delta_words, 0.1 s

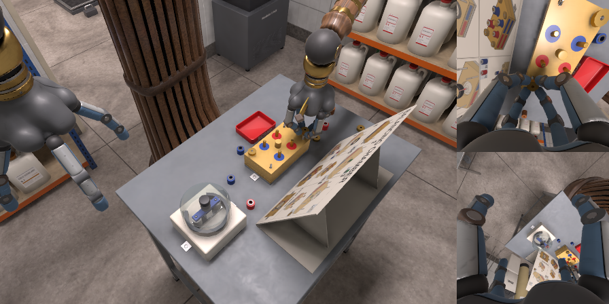R -309 444 339, 0 100 0, 72 0 69, 195, tips 0 -110 179, 109 0 179, 0 109 179, -109 0 179. L 202 708 657, 0 100 0, -95 0 -30, 19, tips 0 19 178, 20 0 179, 0 -19 179, -19 0 179. Base. Camera 816, -4 78 63, 100 5 0

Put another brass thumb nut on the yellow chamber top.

Rt500500500i500500500m500500500 L down 5 close 15t500493497i489500494m500511494r511500495 B500500500
